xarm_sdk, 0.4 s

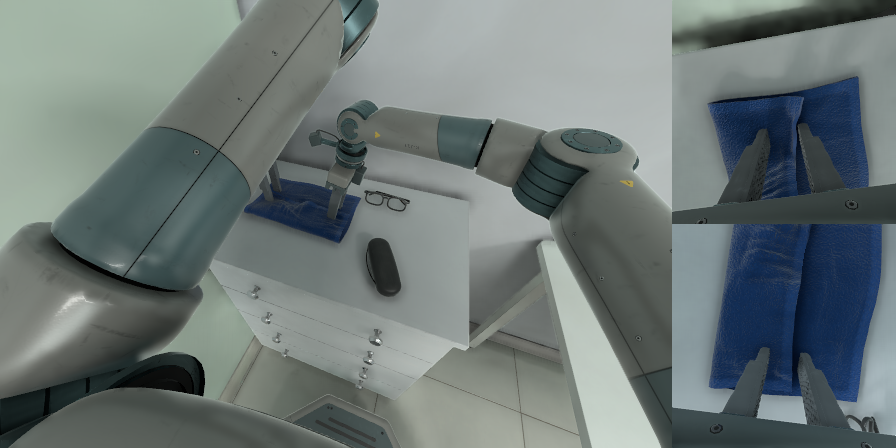R 600 204 875, -1 20 -98, 100 -4 -1, 35. L 607 405 873, 1 -4 -100, 100 -2 1, 36. Base. Camera 131 29 1353, 64 23 -73, 34 -94 0
right.set_servo_cartesian([600.5, 204.2, 874.8, -179.2, -11.4, 87.6])
right.set_gripper_position(236)
left.set_servo_cartesian([606.6, 405.3, 873.1, 179.5, 2.5, 88.8])
left.set_gripper_position(237)
base.move(0.0, 0.0, 0.0)

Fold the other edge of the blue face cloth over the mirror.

right.set_servo_cartesian([607.2, 204.0, 885.6, -178.9, -11.9, 87.6])
left.set_servo_cartesian([614.5, 404.0, 884.2, 179.5, 2.5, 88.8])
base.move(0.1, 0.1, 0.0)
